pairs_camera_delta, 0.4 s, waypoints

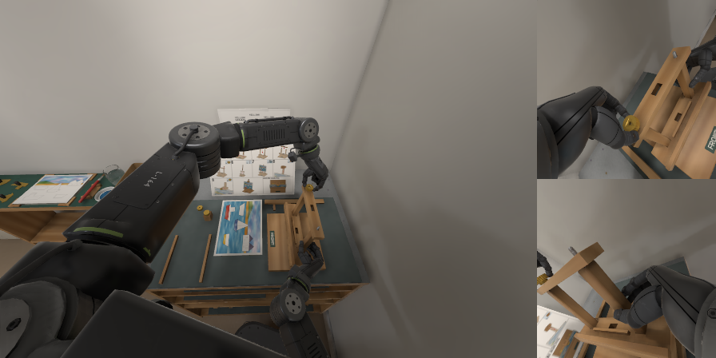R 126 213 586, -9 -54 83, 98 11 18, 15, tips 13 23 104, 19 50 106, 3 51 105, -11 50 102, -23 46 92. L 142 26 613, -22 68 70, -90 -41 12, 12, tips 11 -23 105, 13 -57 106, 6 -38 52, -8 -35 47, -18 -34 43. Base. Head 17 46. Camera 725, 0 -69 -72

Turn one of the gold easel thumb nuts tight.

R: position x=+0 y=+0 z=+0 rotation rx=+0.0 ry=-0.1 rz=+0.0 grip=-14 thumb thumb_x=+1 thumb_y=+22 thumb_z=-8 index index_x=-1 index_y=-13 index_z=-5 middle middle_x=+0 middle_y=-6 middle_z=-2 ring ring_x=+1 ring_y=-5 ring_z=-2 little little_x=+0 little_y=+0 little_z=+0 | L: position x=-1 y=+0 z=+1 rotation rx=+8.7 ry=-26.5 rz=-26.8 grip=+8 thumb thumb_x=+0 thumb_y=+7 thumb_z=+0 index index_x=+1 index_y=-6 index_z=+0 middle middle_x=+0 middle_y=+0 middle_z=+2 ring ring_x=+0 ring_y=+0 ring_z=+1 little little_x=+1 little_y=+0 little_z=+1 | base forward=+0 left=+0 turn_left=+0.0
